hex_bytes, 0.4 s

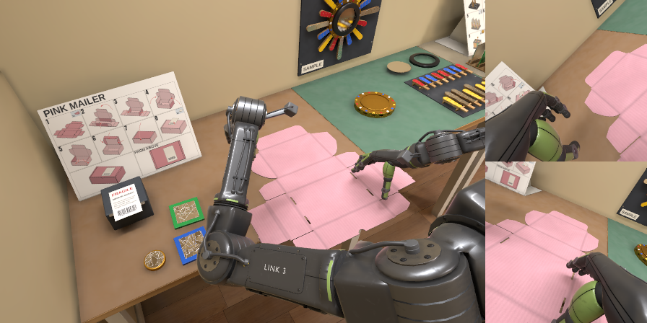R 313 730 636, -30 94 -13, -46 -3 89, 96, tips 15 -12 123, 21 106 124, 4 106 125, -13 107 122, -28 104 102. L -29 604 660, 1 100 -2, 25 -2 -97, 53, tips 16 -21 124, 21 -77 125, 4 -100 126, -12 -88 122, -27 -90 109. Base. Camera 786, -5 70 71, 100 8 0

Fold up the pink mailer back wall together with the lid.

93672B9F273291E8190008008008008008008008008008008008008008008008009EE3905568C07FC81B6CE8008008008008008008018B98018007F2800800800800800800800
